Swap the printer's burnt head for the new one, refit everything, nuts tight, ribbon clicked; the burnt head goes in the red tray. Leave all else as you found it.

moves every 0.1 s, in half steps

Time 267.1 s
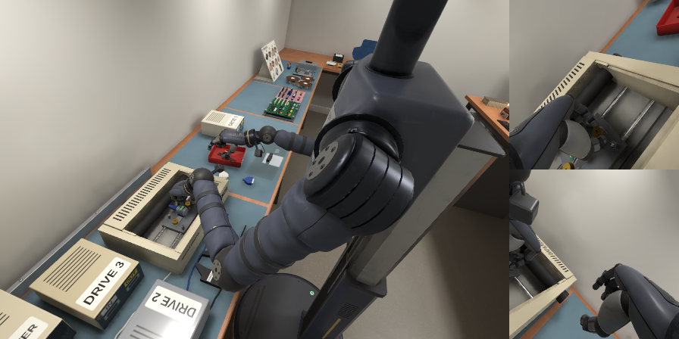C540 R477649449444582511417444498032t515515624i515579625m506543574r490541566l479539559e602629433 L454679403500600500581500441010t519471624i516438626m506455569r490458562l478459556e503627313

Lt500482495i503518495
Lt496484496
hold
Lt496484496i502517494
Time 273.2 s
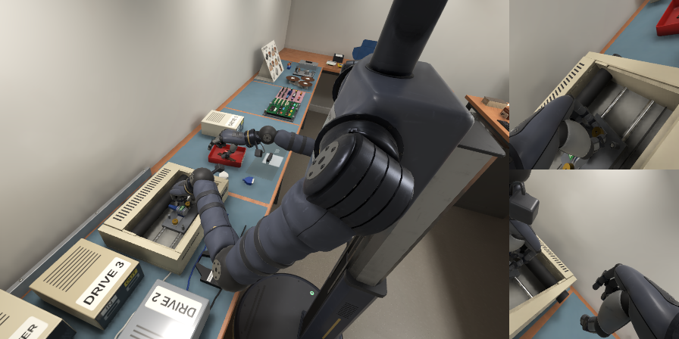C540 R477649449444582511417444498032t515515624i515579625m506543574r490541566l479539559e602629433 L454678403500600500581500441007t519469624i516441626m506455569r490458562l478459556e503627313

Lt496484495
Lt496483495i503517493
Lt497482495i504517493
Lt497481496i503517494
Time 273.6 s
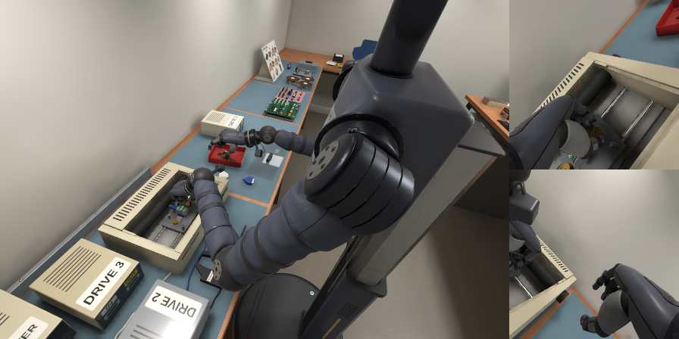C540 R477649449444582511417444498032t515515624i515579625m506543574r490541566l479539559e602629433 L455678404500600500581500441006t515469624i518442626m506455569r490458562l478459556e503627313

Lt499480496i501517495
Lt501480496i499516495
Li498516494
Lt495497499i504499500
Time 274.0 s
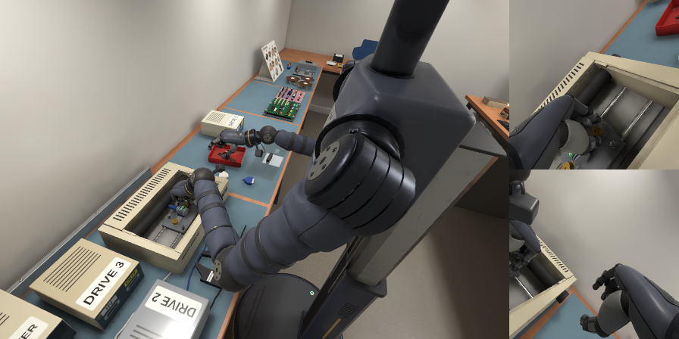C540 R477649448444582511417444498032t515514624i515579625m506543574r490541566l479539559e602629433 L455678403500600500581500441001t509467625i526447626m506455569r490458562l478459556e503627313

Lt493500499i505496500
Lt495501499i504494500
Lt501504499i499493500
Lt509506500i491492500
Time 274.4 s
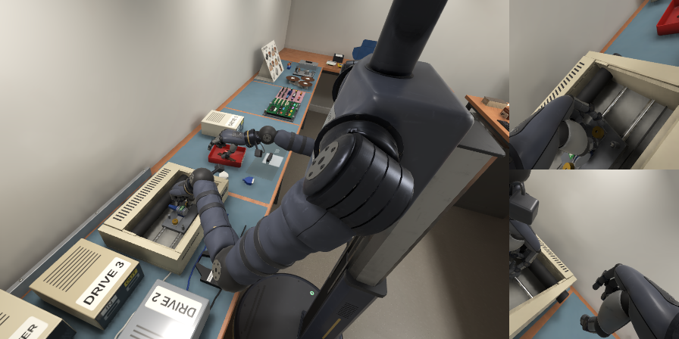C540 R477649449444582511417444498032t515515624i515579625m506543574r490541566l479539559e602629433 L454679403500600500581500441005t503468624i530442626m506455569r490458562l478459556e503627313

Lt514506500i486494500
Lt513503500i488497500
Lt508496499i494504499
Lt503488498i500513498
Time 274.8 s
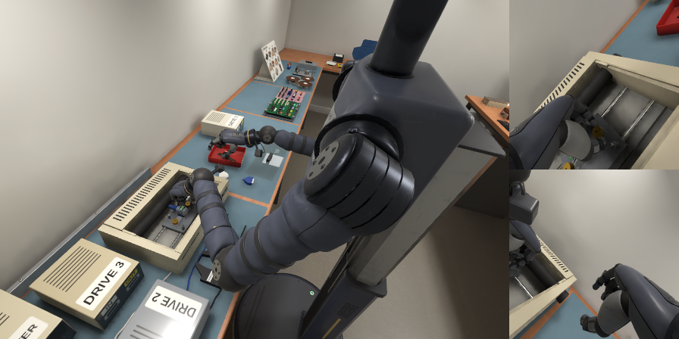C540 R477649449444582511417444498032t515515624i515579625m506543574r490541566l479539559e602629433 L454678403500600500581500441012t518472624i516437626m506455569r490458562l478459556e503627313

Lt501482496i503519496
Lt497484496i503517495
Lt496484496
Lt496484495i502517494
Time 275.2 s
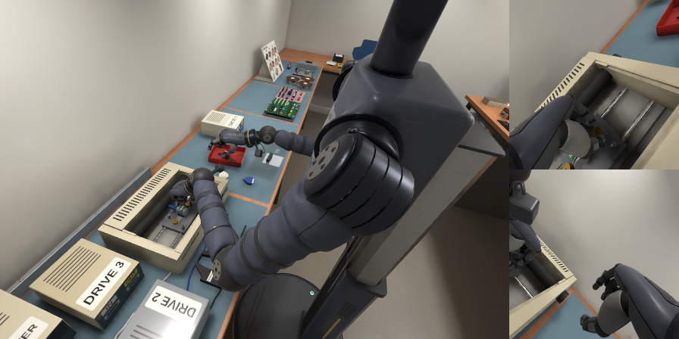C540 R477649449444582511417444498032t515515624i515579625m506543574r490541566l479539559e602629433 L454678404500600500581500441006t517469625i517441626m506455569r490458562l478459556e503627313

Lt497483495
Lt498482495i503517494
Lt499481495
Lt499480495i502517494
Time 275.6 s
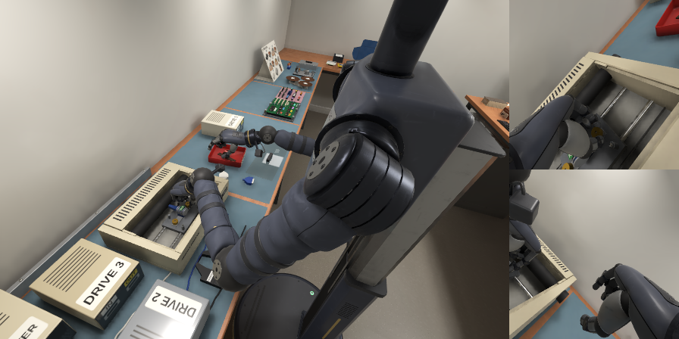C540 R477649449444582511417444498032t515514624i515579625m506543574r490541566l479539559e602629433 L455678404500600500581500441005t513469625i522443626m506455569r490458562l478459556e503627313

Lt500480496i499516494
Li498516494
Lt495496499i503500500
Lt494499499i505497500
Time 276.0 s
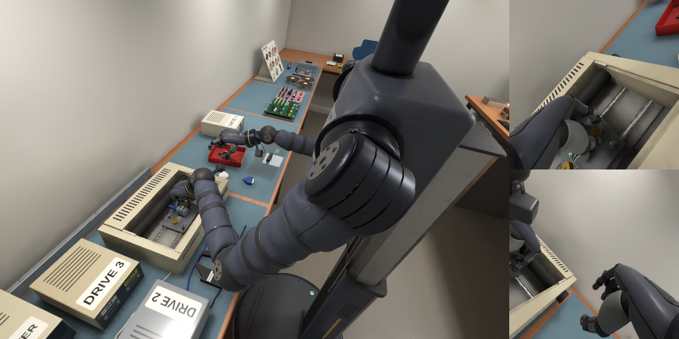C540 R477649449444582511417444498032t515515624i515579625m506543574r490541566l479539559e602629433 L455678403500600500581500441000t508467625i527448625m506455569r490458562l478459556e503627313

Lt494500499i505495501
Lt498502500i501494501
Lt506506500i494493501
Lt513507500i487493500
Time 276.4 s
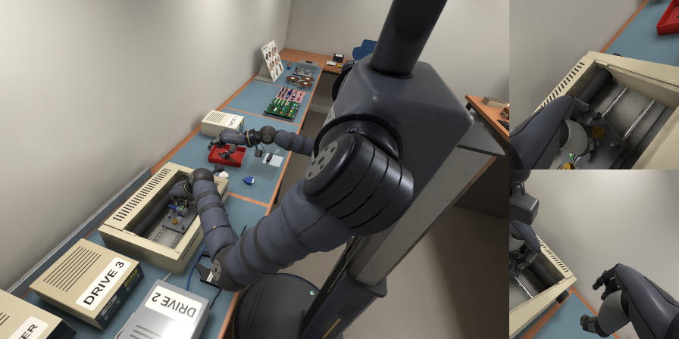C540 R477649449444582511417444498032t515515624i515579625m506543574r490541566l479539559e602629433 L454679403500600500581500441006t504469625i528441626m506455569r490458562l478459556e503627313

Lt515505500i486495500
Lt511499499i492501499
Lt505491498i498509498
Lt501483496i502517496
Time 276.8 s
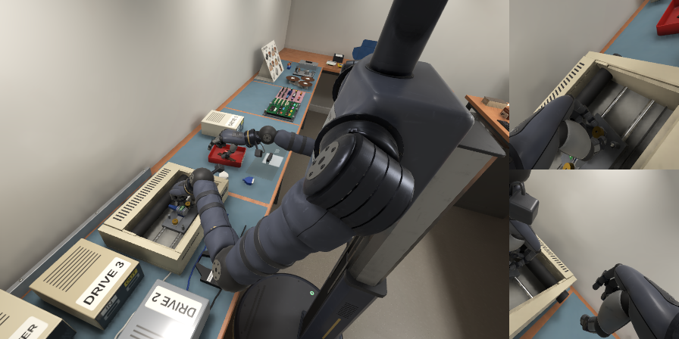C540 R477649449444582511417444498032t515515624i515579625m506543574r490541566l479539559e602629433 L454679403500600500581500441009t519471624i516439626m506455569r490458562l478459556e503627313

Lt499482496i502518495
Lt496484496
Li503517494
Lt496484495
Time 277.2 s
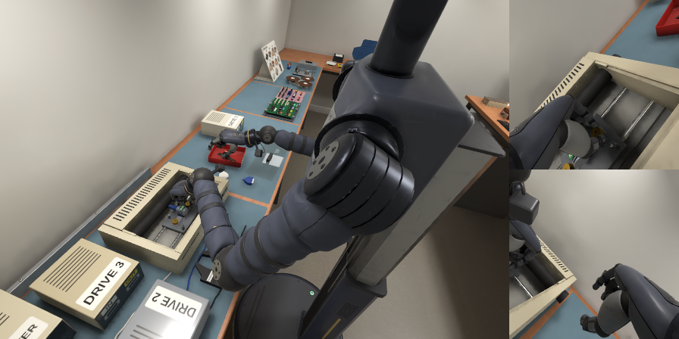C540 R477649449444582511417444498032t515514624i515579625m506543574r490541566l479539559e602629433 L454678404500600500581500441007t518469625i515440626m506455569r490458562l478459556e503627313

Lt497483495i504518494
Lt497482495i504517494
Lt498481495i503517494
Lt499480496i501517494
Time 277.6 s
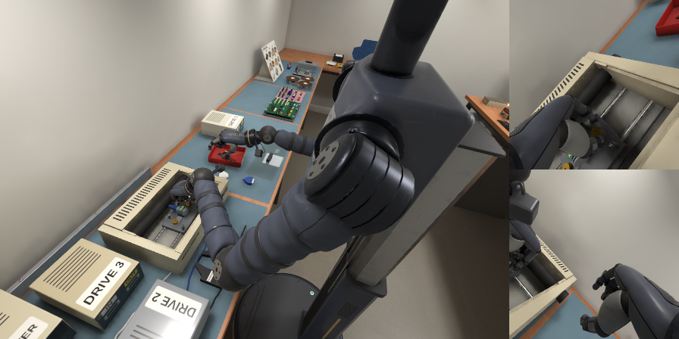C540 R477649449444582511417444498032t515515624i515579625m506543574r490541566l479539559e602629433 L455678404500600500581500441005t514469625i522443626m506455569r490458562l478459556e503627313

Li498516494
hold
Lt494498499i504497500
Lt492500499i505495501
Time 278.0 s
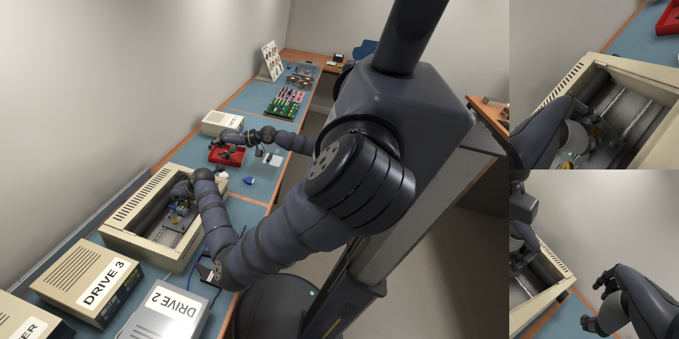C540 R477649449444582511417444498032t515514624i515579625m506543574r490541566l479539559e602629433 L455678403500600500581500441001t508467625i526448625m506455569r490458562l478459556e503627313

Lt495501499i504494501
Lt502504500i498493501
Lt511506500i490493500
Lt515506500i485494500
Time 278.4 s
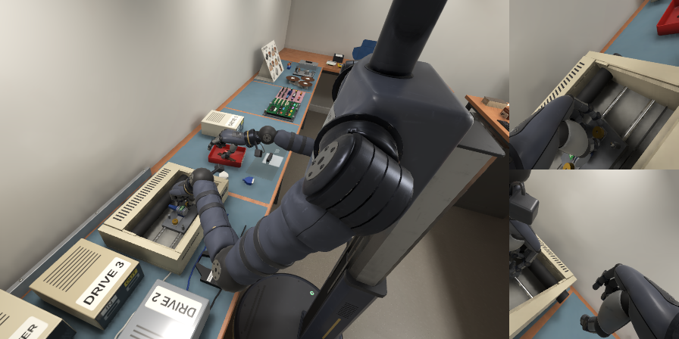C540 R477649449444582511417444498032t515515624i515579625m506543574r490541566l479539559e602629433 L454679403500600500581500441007t505469625i528440626m506455569r490458562l478459556e503627313

Lt513502500i489498500
Lt507495499i495506499
Lt502486497i501515497
Lt500482496i503519495
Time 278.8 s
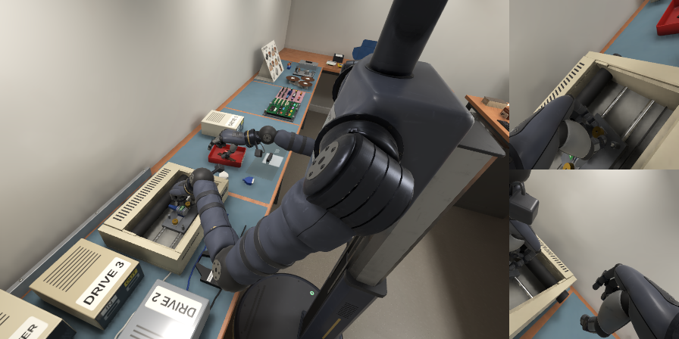C540 R477649449444582511417444498032t515514624i515579625m506543574r490541566l479539559e602629433 L454678403500600500581500441009t519471624i516439626m506455569r490458562l478459556e503627313

Lt496484496
Li503517494
Lt496484495
Lt497483495
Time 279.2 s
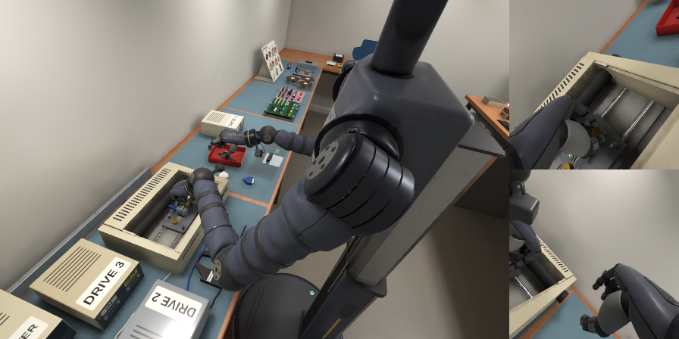C540 R477649449444582511417444498032t515515624i515579625m506543574r490541566l479539559e602629433 L455678404500600500581500441006t516469625i518441626m506455569r490458562l478459556e503627313

Lt497482495i502517493
Lt498481495
Lt499480495i502517494
hold
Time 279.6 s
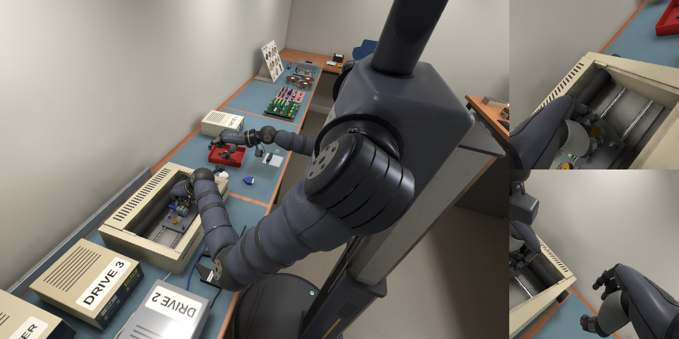C540 R477649449444582511417444498032t515514624i515579625m506543574r490541566l479539559e602629433 L455678404500600500581500441004t512468625i523444626m506455569r490458562l478459556e503627313

Lt501480496i498516495
Lt494497499i504499500
Lt492499499i505497500
Lt493500499i505496500
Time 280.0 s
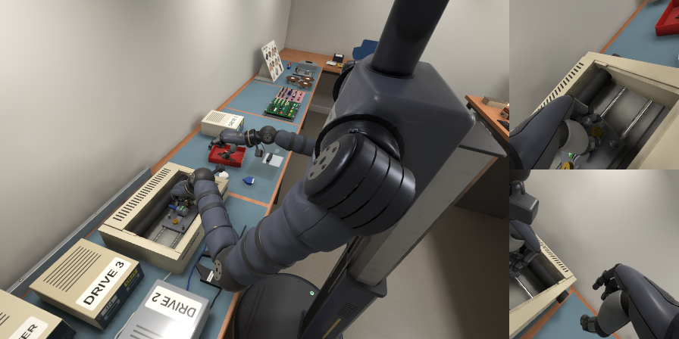C540 R477649449444582511417444498032t515515624i515579625m506543574r490541566l479539559e602629433 L455678403500600500581500441002t506467625i528445626m506455569r490458562l478459556e503627313

Lt499503499i500494500
Lt508506500i493493500
Lt514506500i487493500
Lt515504500i488496500
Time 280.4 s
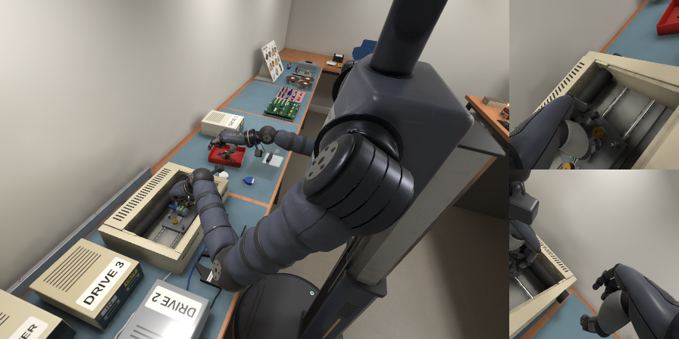C540 R477649449444582511417444498032t515515624i515579625m506543574r490541566l479539559e602629433 L454679403500600500581500441011t510472625i523437626m506455569r490458562l478459556e503627313

Lt509498500i492502500
Lt504489498i499511498
Lt500482496i502518496
Lt496484496i503518495
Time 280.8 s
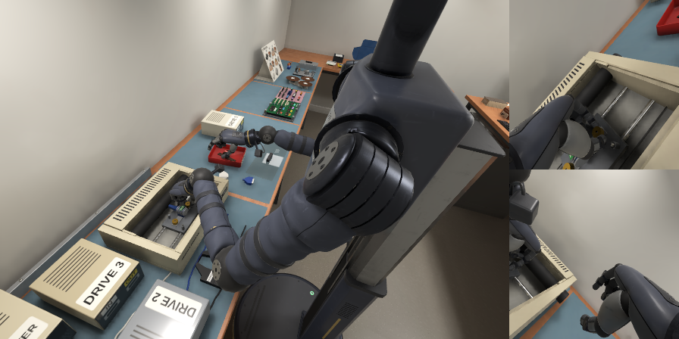C540 R477649449444582511417444498032t515514624i515579625m506543574r490541566l479539559e602629433 L454679403500600500581500441007t519470624i516440626m506455569r490458562l478459556e503627313

Lt496484496
Lt496484495
Lt497483495i503517494
Lt497482495
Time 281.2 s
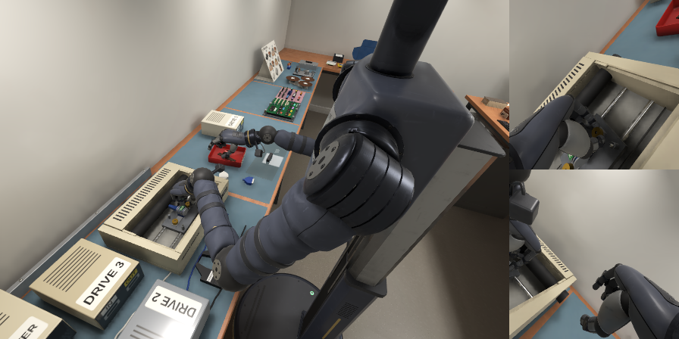C540 R477649449444582511417444498032t515514624i515579625m506543574r490541566l479539559e602629433 L455678404500600500581500441006t516469625i518441626m506455569r490458562l478459556e503627313

Lt498481495i503517494
Lt499480495
Li500517494
Lt502480496i499517494
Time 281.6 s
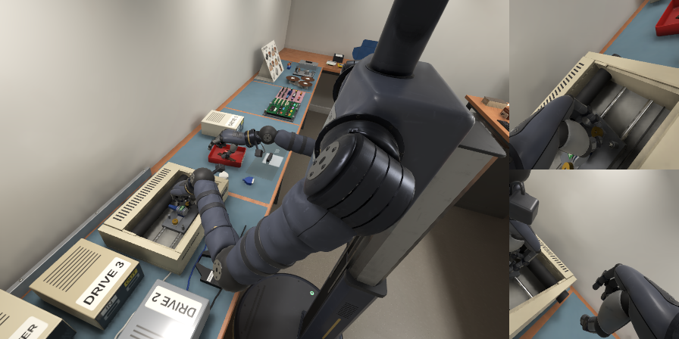C540 R477649449444582511417444498032t515514624i515579625m506543574r490541566l479539559e602629433 L455678403500600500581500441003t511468625i524444626m506455569r490458562l478459556e503627313

Lt495496500i504502500
Lt494498499i505498500
Lt493500499i504495501
Lt497502499i502494500
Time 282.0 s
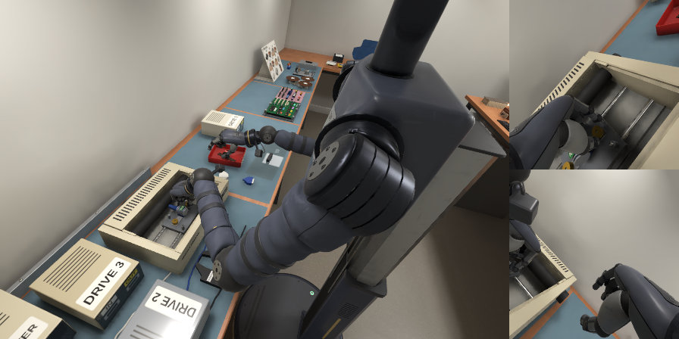C540 R477649448444582511417444498032t515515624i515579625m506543574r490541566l479539559e602629433 L455678403500600500581500441002t505467625i529446626m506455569r490458562l478459556e503627313

Lt504505500i495493500
Lt512506500i488492500
Lt516505500i486495500
Lt512501500i490500500
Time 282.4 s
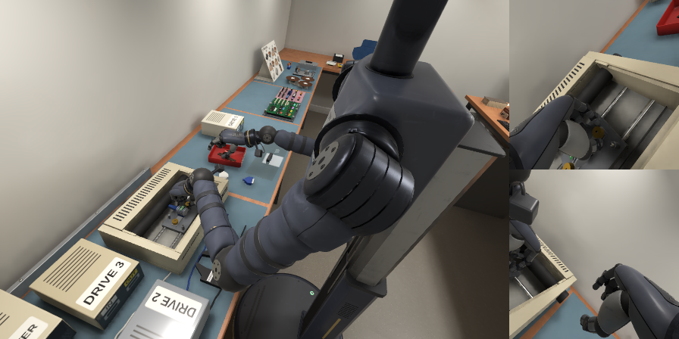C540 R477649449444582511417444498032t515514624i515579625m506543574r490541566l479539559e602629433 L454679403500600500581500441011t510472625i522437626m506455569r490458562l478459556e503627313

Lt506493498i497508498
Lt501485496i501516496
Lt500482495i503518495
Lt496484496
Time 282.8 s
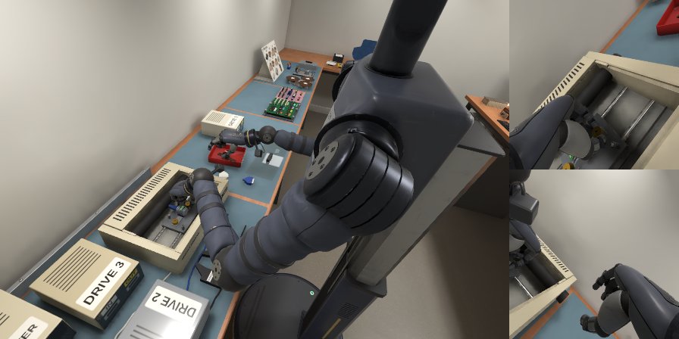C540 R477649449444582511417444498032t515515624i515579625m506543574r490541566l479539559e602629433 L454679403500600500581500441007t519470624i516440626m506455569r490458562l478459556e503627313

Li503517495
Lt496484496i503517494
Lt497483495
Lt497482495i503517493
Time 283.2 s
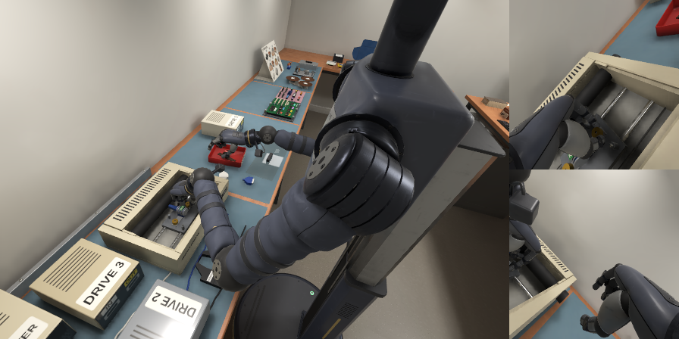C540 R477649449444582511417444498032t515515624i515579625m506543574r490541566l479539559e602629433 L455678404500600500581500441006t516469625i518442626m506455569r490458562l478459556e503627313

Lt498481495
Lt499480495i502517494
Lt500480496
Li499516495
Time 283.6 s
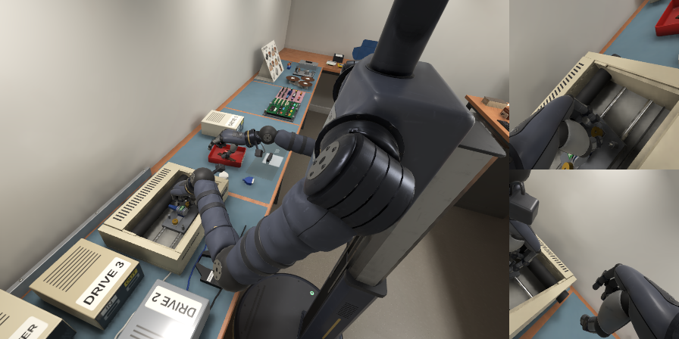C540 R477649449444582511417444498032t515515624i515579625m506543574r490541566l479539559e602629433 L455678403500600500581500441003t512468625i524445625m506455569r490458562l478459556e503627313

Lt502487498i498509497
Lt498494499i502501500
Lt493500499i505495500
Lt494501499i504494501
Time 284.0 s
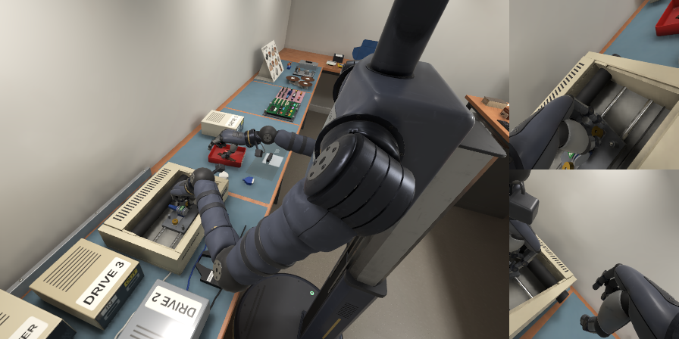C540 R477649449444582511417444498032t515515624i515579625m506543574r490541566l479539559e602629433 L455678403500600500581500441002t507467625i528446626m506455569r490458562l478459556e503627313

Lt499504499i499492500
Lt508506499i492493500
Lt512506500i488494500
Lt499500500i501500500
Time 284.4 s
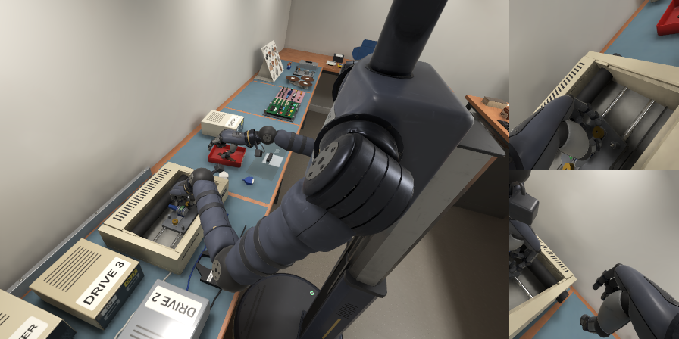C540 R477649449444582511417444498032t515514624i515579625m506543574r490541566l479539559e602629433 L454679403500600500581500441011t510472624i523437626m506455569r490458562l478459556e503627313

Lt500499500i499499500m500501502r500500501
Lt503499500i494497499m500501504r500502503l501502503
Lm500501504r500502503
Lt505493500i494501500m500501503r500501503l501502503
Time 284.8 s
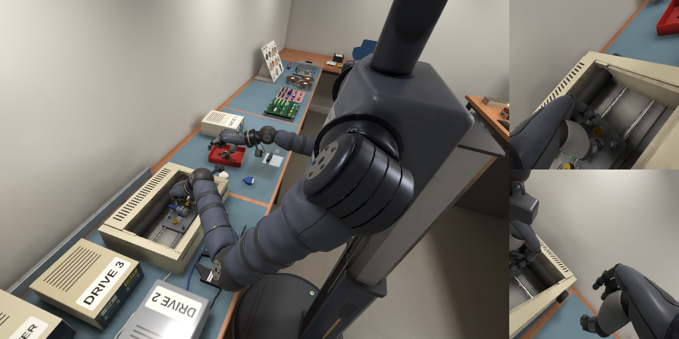C540 R477649449444582511417444498032t515514624i515579625m506543574r490541566l479539559e602629433 L454679403500600500581500441012t513473625i517434625m506456573r490460565l479461558e503627313

Lt502498500
Li500505500m500500501
Li500506500
Li500506499
